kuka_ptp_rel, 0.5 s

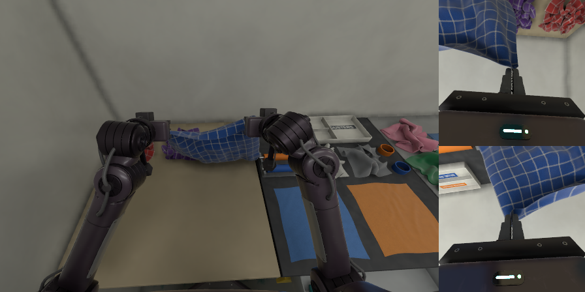R joints 13 7 -13 128 -27 -84 41, 551 -109 1096, 81 12 -58, -9 99 7, 2. L joints 9 18 -19 134 20 -85 6, 537 181 1095, 82 0 -58, -1 100 0, 2. Torso joints 757. Base. Head 0 49. Camera 133 0 1465, 66 0 -75, 0 -100 0

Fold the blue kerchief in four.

R: PTP_REL {A1 -0.02, A2 0.39, A3 0.70, A4 -0.28, A5 -4.26, A6 0.71, A7 3.96}
R: GRIP(3.1)
L: PTP_REL {A1 -0.74, A2 0.16, A3 -0.02, A4 0.06, A5 0.03, A6 0.72, A7 0.10}
L: GRIP(2.9)
SET_torso({t1 25.9})
